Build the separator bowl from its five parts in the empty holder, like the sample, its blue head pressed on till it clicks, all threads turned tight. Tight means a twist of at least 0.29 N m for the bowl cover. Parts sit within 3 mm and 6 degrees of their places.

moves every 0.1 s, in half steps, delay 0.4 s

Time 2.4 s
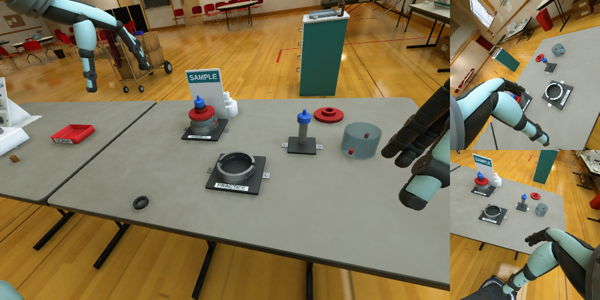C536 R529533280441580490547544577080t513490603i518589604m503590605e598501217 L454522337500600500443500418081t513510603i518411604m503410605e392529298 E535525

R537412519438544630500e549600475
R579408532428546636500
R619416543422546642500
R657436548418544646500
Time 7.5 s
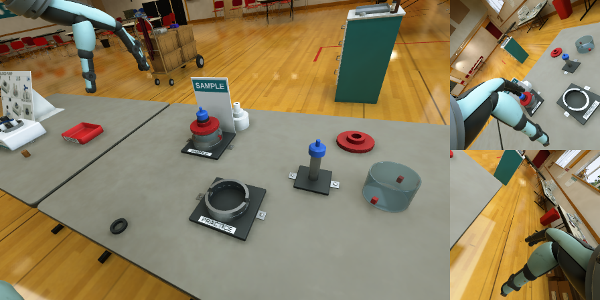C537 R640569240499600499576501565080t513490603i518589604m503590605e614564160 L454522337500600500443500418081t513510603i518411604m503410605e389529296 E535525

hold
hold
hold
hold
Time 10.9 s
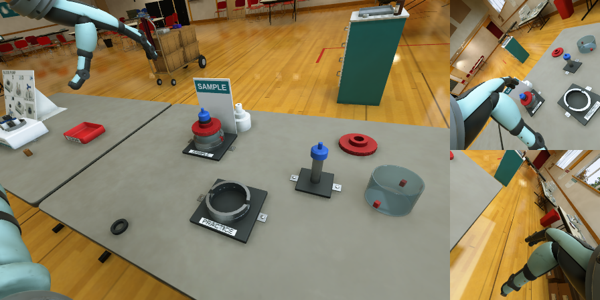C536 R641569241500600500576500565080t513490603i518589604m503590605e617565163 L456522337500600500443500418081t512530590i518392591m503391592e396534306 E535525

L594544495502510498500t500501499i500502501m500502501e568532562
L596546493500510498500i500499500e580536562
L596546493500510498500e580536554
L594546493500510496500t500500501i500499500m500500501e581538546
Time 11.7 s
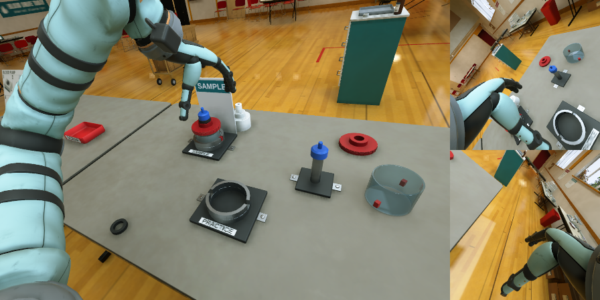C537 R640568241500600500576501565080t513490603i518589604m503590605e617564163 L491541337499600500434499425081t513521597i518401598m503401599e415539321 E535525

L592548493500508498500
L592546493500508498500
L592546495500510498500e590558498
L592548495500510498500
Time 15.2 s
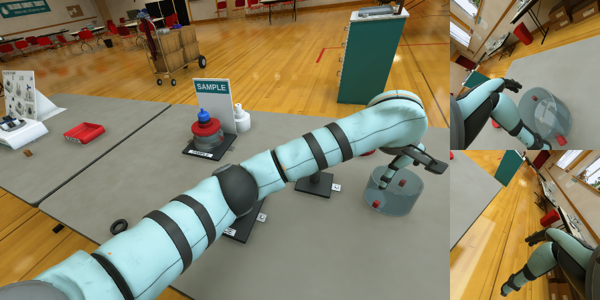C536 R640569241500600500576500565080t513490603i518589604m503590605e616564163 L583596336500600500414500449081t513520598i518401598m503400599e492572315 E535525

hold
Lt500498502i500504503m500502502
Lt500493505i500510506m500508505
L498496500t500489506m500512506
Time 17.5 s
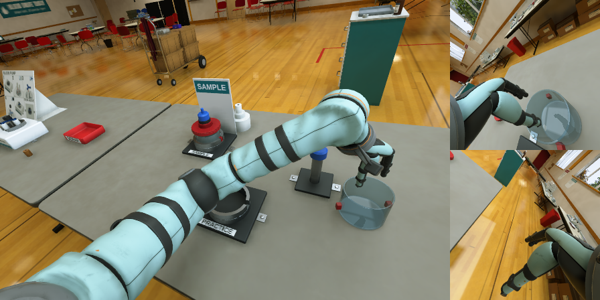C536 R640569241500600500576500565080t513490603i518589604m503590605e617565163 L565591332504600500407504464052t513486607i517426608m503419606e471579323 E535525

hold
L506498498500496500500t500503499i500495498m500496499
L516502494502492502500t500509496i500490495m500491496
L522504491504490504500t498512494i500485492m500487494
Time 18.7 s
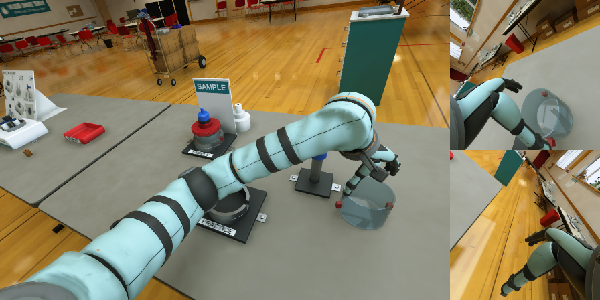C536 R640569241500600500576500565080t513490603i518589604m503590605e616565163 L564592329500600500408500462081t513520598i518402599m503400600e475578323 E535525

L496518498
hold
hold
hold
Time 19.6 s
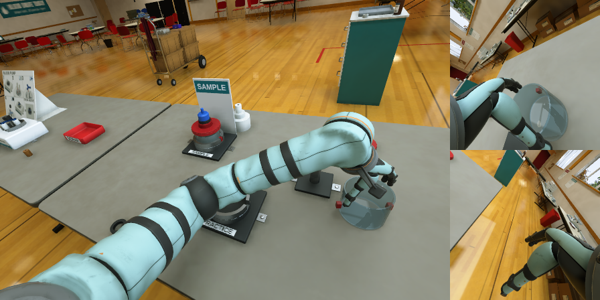C536 R640569241500600500576500565080t513490603i518589604m503590605e617565163 L565601329500600500408500461081t513521598i518401598m503400599e474582321 E535525

Lt500470505i500519505m501507501
Lt501452502i499529505m501513501
Lt502448500i499533505m501516501
Li499533504
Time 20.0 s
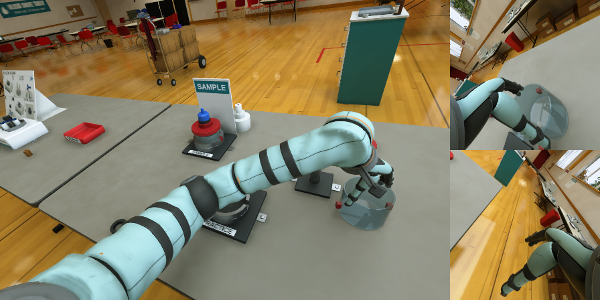C536 R640569241500600500576500565080t513490603i518589604m503590605e617565163 L565600329500600500408500461081t513515602i518406602m503409605e474582321 E535525

hold
L498496500
L498482500
L492462498t502453500i498530504m500515501
L482440496500502498500t502461502i498525504m500512501
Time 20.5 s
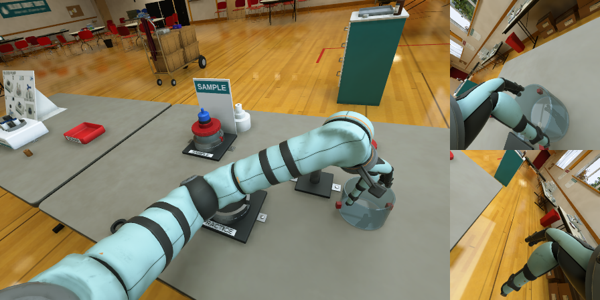C536 R640569241500600500576500565080t513490603i518589604m503590605e617565163 L565600329501600500408501461081t513512603i518408603m503410605e474582321 E535525

L464434495500504496500t503452500i498530504m500516501
L442442498502506496500t503450499i499532504
L426460496502508496500m501517501
L418478494500508496500t502453500i499530504m501516501
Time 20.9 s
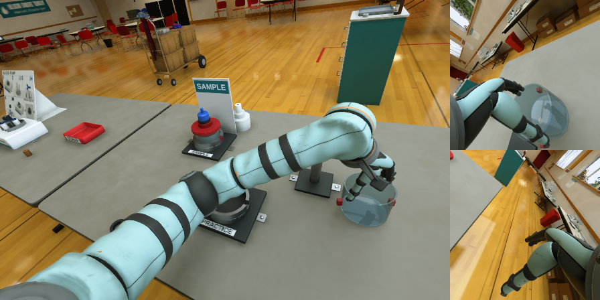C536 R640569241500600500576501565080t513490603i518589604m503590605e616564163 L564595328500600500408500462081t513512603i518408603m503410605e474580322 E535525

L414490496498508496500t501460502i499525505m501513501e424516508
L412494496498510496500t501465503i499522505m500511501
L412494498500510496500t501461502i499525505m500513501
L412494502500510496500t501452500i499532505m501517501
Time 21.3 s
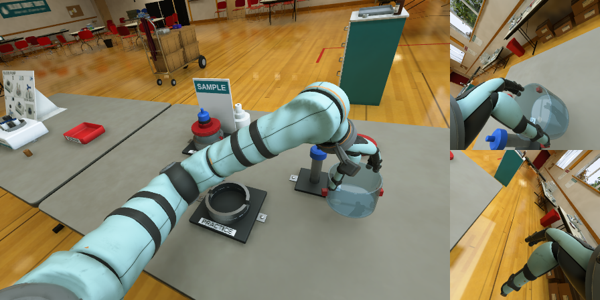C536 R640569241500600500576500565080t513490603i518589604m503590605e617565163 L551585327504600501406504466081t514511603i518408603m503410604e465576326 E535525

L414494506500510496500t501454501i499530505m501516501
L414496512500508496500t500462502i499525505m501513501e418512484
L414494516500508496500t500467503i499522505m500511501e419514478
L415494520500510496500t500470504i499520505m500510501
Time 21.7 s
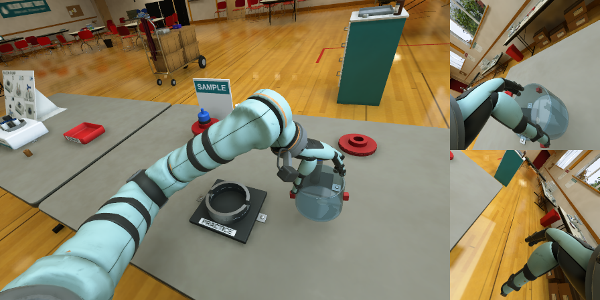C536 R640569241500600500576500565080t513490603i518589604m503590605e617565163 L533584326508600501404508473081t514511603i518407603m503409604e446579327 E535525

L417494524502510496500t500473504i499518505m501509501
L419496528502510496500t500474504i499517504e431512466
L419496532500508496500t500469504i499520505m501510501e441514466
L419496532500508496500t501459502i499526505m500514501e447514465
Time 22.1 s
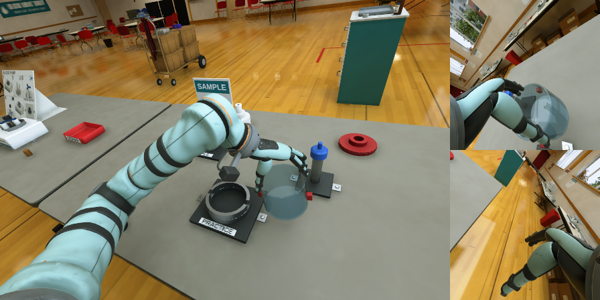C536 R640569241500600500576500565080t513490603i518589604m503590605e617565163 L515583329512599501403512479081t513512603i518407603m503409604e427581323 E535525

L423496532502508496500t501464503i499522504m500511501
L429498530502508496500t501469503i499520504m500510501
L443506524502506498500t501472504i499518504m501509501
L466516513500504500500t501474504i499516504m501508501
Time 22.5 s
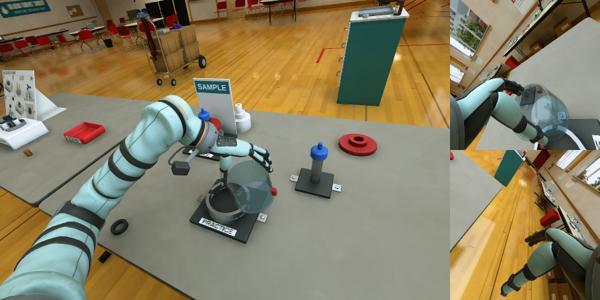C536 R640569241500600500576500565080t513490603i518589604m503590605e617565163 L500583334516599501402516485081t513512603i518408603m503409604e412583315 E535525

L484516506500502500500t501475504
Lt501475504i499515504
hold
hold
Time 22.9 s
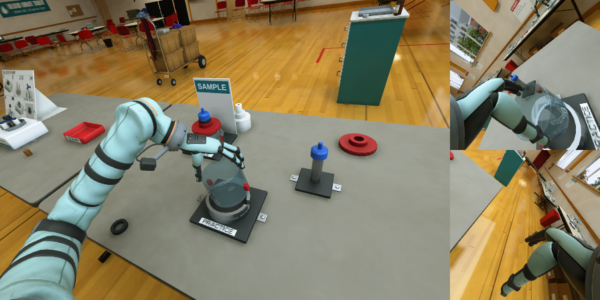C536 R640568241500600500576500565080t513490603i518589604m503590605e617565163 L484583340519598502402519492081t513512603i518408603m503409604e403586308 E535525

Lt500477504i499515504m500507501
L498498498i499514504
L498500498502500502500t500478504
L500502498506498502500
L502504498506498502500
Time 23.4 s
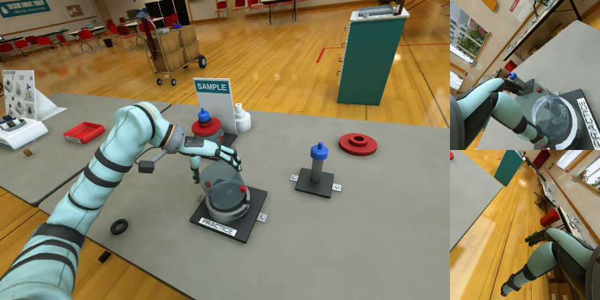C536 R640568241500600500576500565080t513490603i518589604m503590605e617565163 L483585341519598501402519492081t513512603i518408603m503409604e402587306 E535525

L500506498
L498506498t500479504i499513504
L496506498e506512496
L496506498500500502500m501506501e506508500
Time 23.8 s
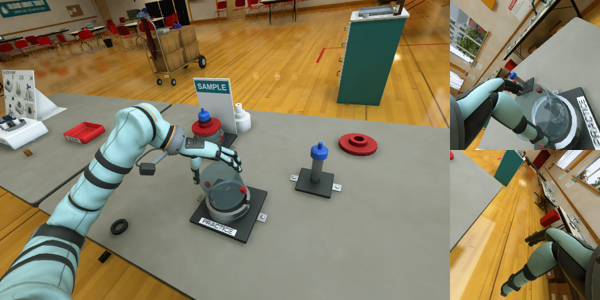C536 R640568241500600500576500565080t513490603i518589604m503590605e617565163 L483586341518598504402518492081t513512602i518408603m503409604e402588306 E535525

L498504498500500506500t500480504i499513504
L500500498500500510500
L504498498500500512500t500482504i499512504
L506498498498500514500t500483504
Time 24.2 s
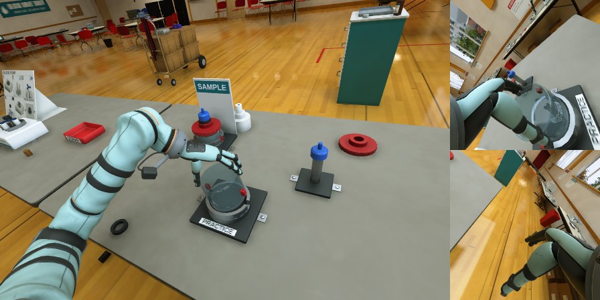C536 R640569241500600500576500565080t513490603i518589604m503590605e617565163 L483588341518598505402518492081t513512602i518407603m503409604e403589305 E535525

L506500500498500514500
L506502500500500512500t500479504i499516504m500508501
L506502500500500510500t501463503i499526505m500514501
L506504500500500508500t501451500i499533505m500518501
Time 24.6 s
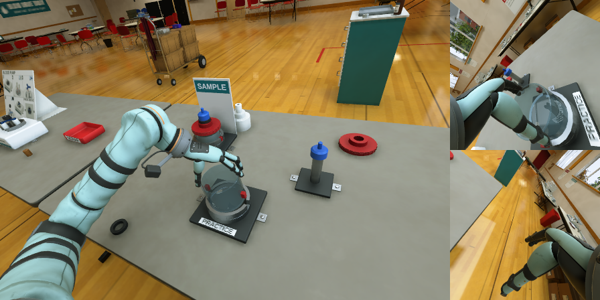C536 R640568241500600500576500565080t513490603i518589604m503590605e617565163 L484589341510599504401510492081t513512603i518406602m503409604e403587307 E535525

L504506498500500506500t501450499
L502508498500500504500i499532504
L502506498m501518501
L500506498t501456500i499529504m501516501
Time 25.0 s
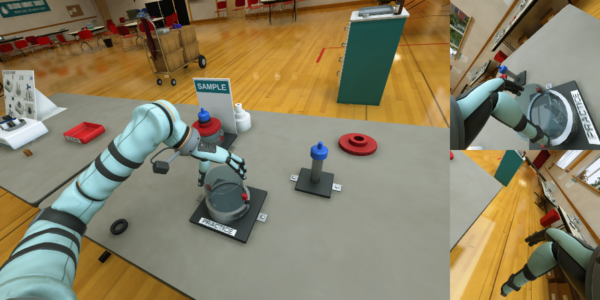C536 R640568241500600500576500565080t513490603i518589604m503590605e617565163 L485591341501600503400501492081t513512603i518408603m503409604e404582311 E535525

L498504498500498500500t501462502i499525505m501514501
L498500498500494500500t501455500i499529504m501516501
L498500498500500500500t501451499i498531504m501518501
L498500498500510500500i498532504
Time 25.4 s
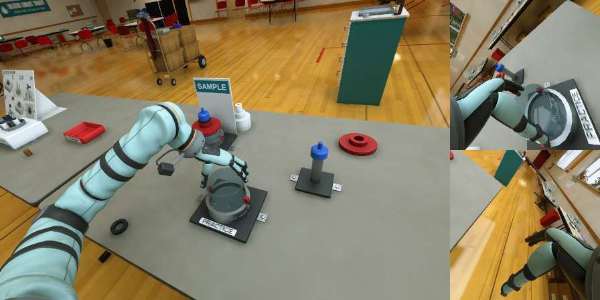C536 R640568241500600500576500565080t513490603i518589604m503590605e617565163 L486593341498600503400499492081t513511603i518408603m503409604e405581312 E535525

L500500500
L500504500500498500500
L498506498
L498506496
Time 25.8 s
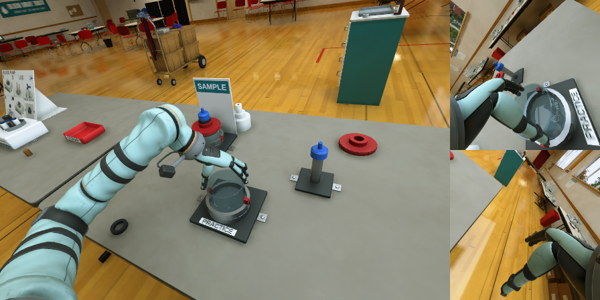C536 R640568241500600500576500565080t513490603i518589604m503590605e617565163 L486594341498600503400499491081t513511603i518408603m503409604e405582311 E535525

L498506498e508514498
L500506498
L500502498
hold
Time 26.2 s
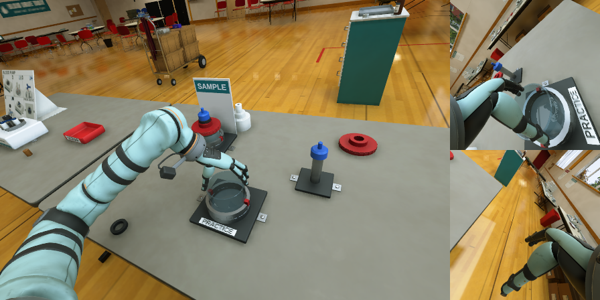C536 R640568241500600500576500565080t513490603i518589604m503590605e617565163 L486595341498600503400498492081t513511603i517408603m503409604e405583311 E535525

hold
L498500500t501468503i499521504m501512501
Lt500493502i500505502m500503501
L498500498t500501500i500499500m500499500
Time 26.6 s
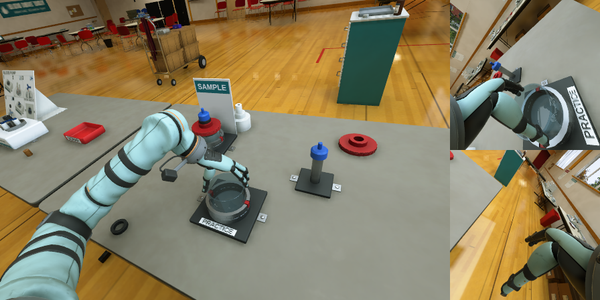C536 R640569241500600500576500565080t513490603i518589604m503590605e617565163 L486597341498600503400498492081t513511603i517408603m503409604e406585311 E535525

Lt500501499i500499499m500498499
Lt500501499i500499499m500498498
Lt500501499i500498499m500498498
Lt500503498i500497498m500497498
Lt500502499m500498499
Lt500502499i500500499
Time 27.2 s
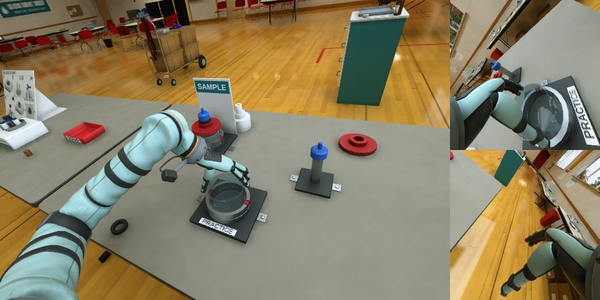C536 R640569241500600500576500565080t513490603i518589604m503590605e617565163 L486597341498600503400498492081t513514602i518406602m503407604e406585310 E535525

Li500501500m501499500
L498494498
L498480498
L500464500
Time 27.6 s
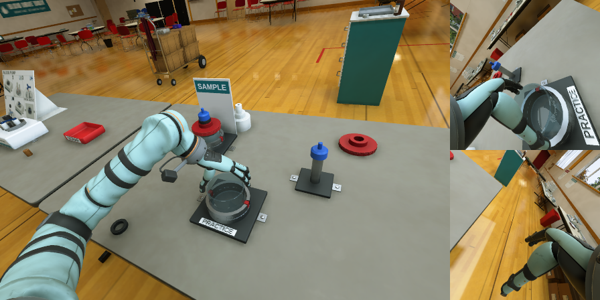C536 R640569241500600500576500565080t513490603i518589604m503590605e617565163 L486597341498600503400498492081t513516600i518404600m503405602e406585310 E535525

L500446500
L498438498
L498448498e504468514
L498464498
L498482498
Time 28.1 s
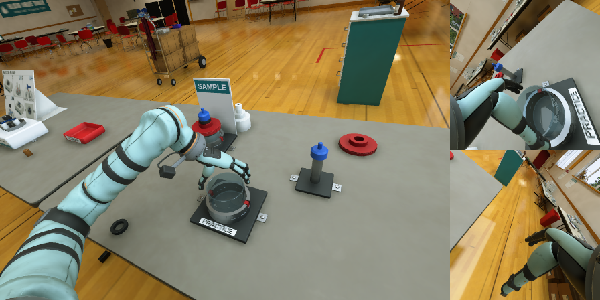C536 R640569241500600500576500565080t513490603i518589604m503590605e617565163 L486593341498600503400498492081t513517600i518404600m504404602e406582312 E535525

hold
hold
hold
L498496498
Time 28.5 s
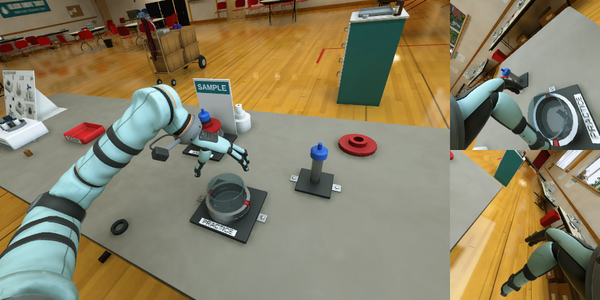C536 R641569241500600500576500565080t513490603i518589604m503590605e617565163 L486583341498600503400498492081t513517600i518404600m504404602e406574315 E535525

L500496498
hold
L500498498
hold
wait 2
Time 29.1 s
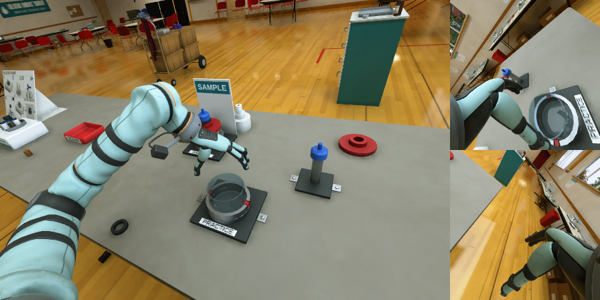C536 R641569241500600500576500565080t513490603i518589604m503590605e617565163 L486583341498600503400498492081t513517600i518404600m504404602e406574315 E535525

B500501504
B499503513
B498506525
B497508536
B496510547
B495513556
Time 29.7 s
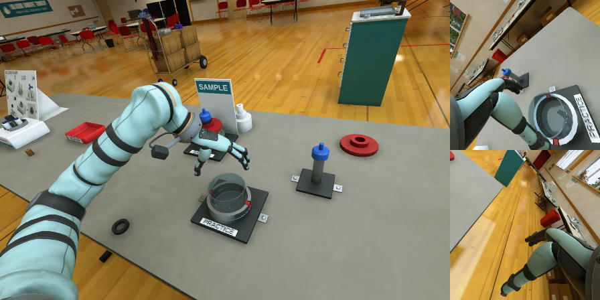C536 R640569241500600500576500565080t513490603i518589604m503590605e617565163 L486583341498600503400498492081t513517600i518404600m504404602e406574315 E535525

B495514564
B494515570
B493517574
B493517576
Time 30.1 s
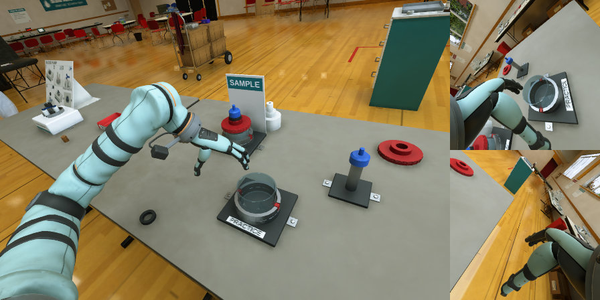C536 R640569241500600500576500565080t513490603i518589604m503590605e617565160 L486583341498600503400498492081t513517600i518404600m504404602e409574316 E535525

B493517577
B494517575
B494516572
B494514566
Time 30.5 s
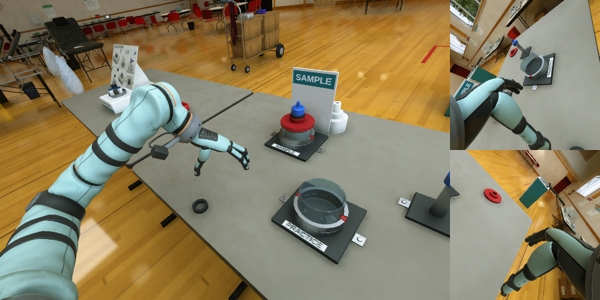C536 R640569241499600500576501565080t513490603i518589604m503590605e617565163 L486583341498600503400498492081t513517600i518404600m504404602e405574315 E535525

B495513559
B496512551
B497509540
B497506529
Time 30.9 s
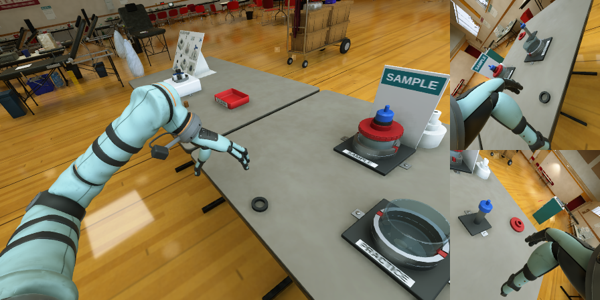C536 R641569241500600499576501565080t513490603i518589604m503590605e617565159 L487583341498600503400499492081t513517600i518404600m504404602e410574316 E535525

B498504517
B500501508
B503499509
B506498518
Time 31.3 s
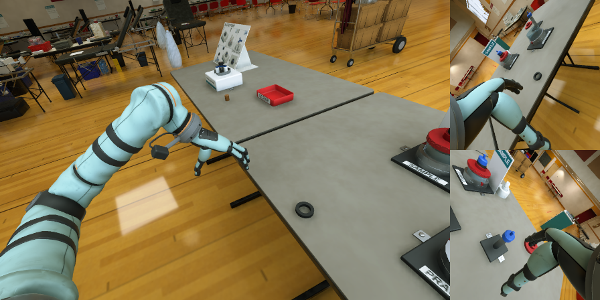C536 R641569241500600499576500565080t513490603i518589604m503590605e618565161 L487583341498600503400499492081t513517600i518404600m504404602e408574315 E535525

B510497530
B514496541
B518496552
B521496561
